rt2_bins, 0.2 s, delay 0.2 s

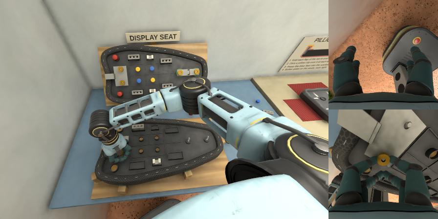R 398 21 887, -9 -1 -100, 17 -98 0, 19, tips 18 -17 130, 19 18 131, -19 5 127, -19 -4 126. L 64 319 485, 0 0 -100, 48 -88 0, 112, tips 19 66 131, 19 -66 131, -19 -66 131, -19 66 131. Base. Head -29 50. Camera 120 -36 1452, 56 -31 -77, -48 -88 0

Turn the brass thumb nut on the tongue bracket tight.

0 128 129 128 127 128 118 246 128 128 128 128 128 128 128 128 128 128 128 128 128 128 128 128 128 128 0 128 128 128 128 128 128 128 128 128 128 128 128 128 128 128 128 128
